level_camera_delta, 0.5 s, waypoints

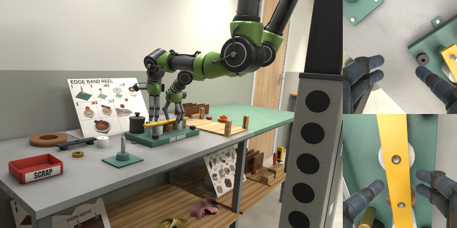R 22 291 1338, 1 100 0, 75 -1 -66, 44, tips 0 -31 145, 12 30 146, -12 30 146. L -64 231 1114, 0 100 0, -15 0 99, 44, tips 0 31 145, 12 -30 147, -12 -30 146. Base. Camera 380, 1 19 98, 100 -5 0

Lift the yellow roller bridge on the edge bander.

R500502500500500500482t500511500i500488500m500488500 L500500500500500500499t500500500i500501500m500499500 B500500500
